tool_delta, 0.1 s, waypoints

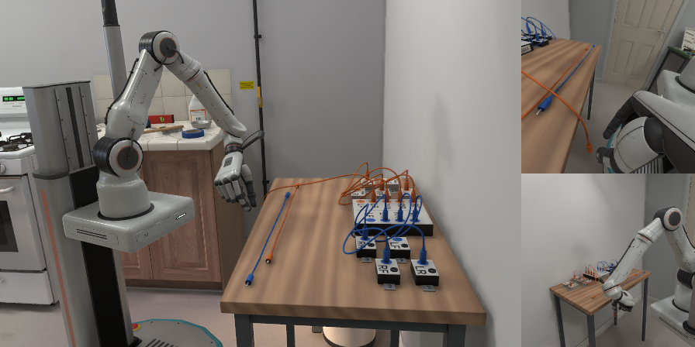R -67 528 1443, 36 92 -16, -43 2 -90, 7, tips 21 46 177, 22 87 178, 9 62 105, -14 57 94, -30 55 84. Base. Camera 1347, -2 28 96, 100 6 0

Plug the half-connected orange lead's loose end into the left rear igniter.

R496503513500502499499t500500500i500500500m500501499r500500500l500501499 B500500500
